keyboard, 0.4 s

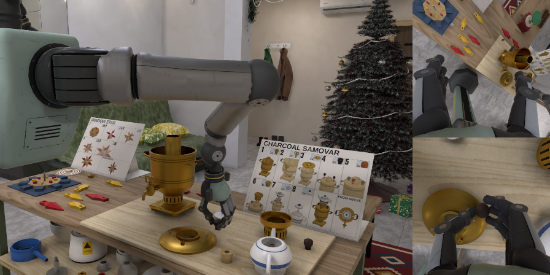R 42 463 1047, 8 99 15, 92 -1 -40, 22, tips 0 -18 144, 23 13 145, 0 22 147, -23 14 145. L -560 6 1259, 29 90 32, 95 -30 -1, 126, tips 0 76 145, 23 -74 147, 0 -74 147, -23 -74 147. Base. Camera 536, 0 19 98, 100 -1 0

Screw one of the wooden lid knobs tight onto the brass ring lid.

R> a31 r12 s22 q4 x15 middle 0 -1 -1
